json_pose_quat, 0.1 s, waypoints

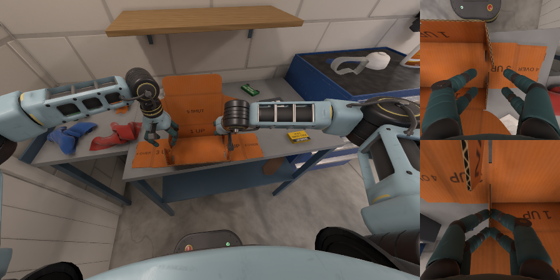R 516 -106 76, 55 0 -84, 0 100 0, 0, tips 18 -6 130, 19 6 131, -19 5 130, -19 -5 130. L 469 126 98, 0 0 -100, 0 100 0, 43, tips 19 30 131, 19 -29 131, -19 -29 131, -19 29 131. Base. Head -6 52. Camera 128 -8 512, 61 -6 -79, -10 -99 0
{"right": {"position": [0.516, -0.106, 0.076], "rotation": [0.285, 0.002, 0.958, 0.001], "gripper": 0.000, "thumb": [0.018, -0.006, 0.130], "index": [0.019, 0.006, 0.131], "middle": [-0.019, 0.005, 0.130], "ring": [-0.019, -0.005, 0.130]}, "left": {"position": [0.469, 0.126, 0.098], "rotation": [0.001, 0.000, 1.000, -0.001], "gripper": 0.043, "thumb": [0.019, 0.030, 0.131], "index": [0.019, -0.029, 0.131], "middle": [-0.019, -0.029, 0.131], "ring": [-0.019, 0.029, 0.131]}, "base": [0.000, 0.000, 0.000], "head": [-0.105, 0.908]}

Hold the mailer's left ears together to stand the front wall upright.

{"right": {"position": [0.516, -0.107, 0.073], "rotation": [0.282, 0.002, 0.959, 0.000], "thumb": [0.018, 0.015, 0.118], "index": [0.018, -0.029, 0.105], "middle": [-0.019, -0.026, 0.106], "ring": [-0.019, 0.027, 0.106]}, "left": {"position": [0.469, 0.123, 0.065], "rotation": [0.001, 0.006, 1.000, 0.001], "gripper": 0.032, "thumb": [0.019, 0.025, 0.131], "index": [0.019, -0.024, 0.131], "middle": [-0.019, -0.024, 0.131], "ring": [-0.019, 0.023, 0.131]}, "head": [-0.093, 0.893]}
